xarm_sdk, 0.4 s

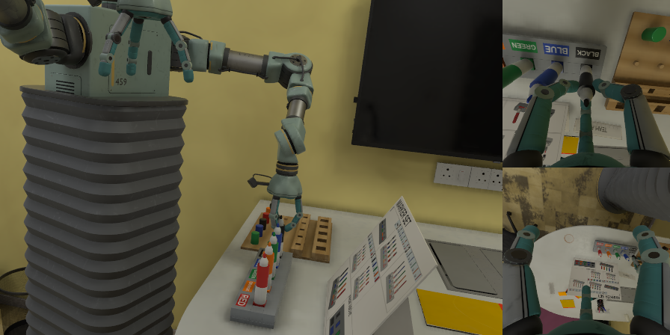R 377 -242 517, 0 0 -100, 0 100 0, 142, tips 0 -82 147, 71 41 147, -71 41 147. L 452 227 123, 0 0 -100, -83 55 0, 20, tips 0 19 146, 14 -12 146, -14 -9 146. Base. Camera 957 -818 534, -50 84 -21, 85 52 9
right.set_servo_cartesian([377.4, -242.4, 516.5, -180.0, -0.1, -180.0])
right.set_gripper_position(850)
right.move_thumb(0.0, -81.8, 146.7)
right.move_index(70.7, 40.8, 146.7)
right.move_middle(-70.7, 40.8, 146.7)
left.set_servo_cartesian([451.9, 226.9, 122.7, -179.8, -0.1, -123.7])
left.set_gripper_position(122)
left.move_thumb(0.0, 19.3, 146.1)
left.move_index(14.2, -11.8, 146.2)
left.move_middle(-14.1, -9.0, 145.6)
base.move(0.0, 0.0, 0.0)

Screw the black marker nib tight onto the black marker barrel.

right.set_servo_cartesian([377.2, -242.6, 516.5, -179.9, -0.1, -180.0])
left.set_servo_cartesian([451.4, 226.8, 122.5, -179.8, -0.1, -123.9])
left.set_gripper_position(147)
left.move_thumb(0.0, 22.4, 146.2)
left.move_index(16.7, -13.4, 146.2)
left.move_middle(-16.2, -10.6, 146.0)
base.move(-0.2, 0.1, 0.0)
